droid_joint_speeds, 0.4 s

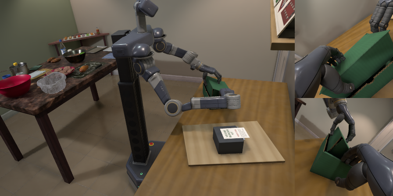R joints 33 51 -41 54 101 -98 -85, 517 -134 81, -7 53 -84, -6 84 54, 46, tips 15 16 125, 21 77 126, 4 78 126, -13 78 122, -27 80 109. L joints 26 60 -85 116 15 -96 74, 464 34 118, 22 -1 -97, -97 3 -22, 67, tips 15 -6 125, 21 -87 125, 4 -88 125, -12 -85 122, -27 -87 109. Torso joints 600. Base. Camera 417 -1291 752, -27 83 -48, 96 24 -11

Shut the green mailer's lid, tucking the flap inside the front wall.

[0.00, 0.00, 0.00, 0.00, 0.00, 0.00, -0.01, 0.55, 0.000, 0.000, 0.000, 0.000, 0.000, 0.000, 0.000, 0.000, 0.000, 0.000, 0.000, 0.000, 0.000, 0.000, 0.000, 0.01, -0.01, -0.02, 0.01, -0.02, 0.00, 0.01, 0.47, 0.000, -0.010, -0.002, 0.001, 0.003, 0.003, -0.002, 0.004, 0.002, 0.000, 0.000, 0.000, 0.000, 0.000, 0.000, 0.004, 0.000, 0.000, 0.000]
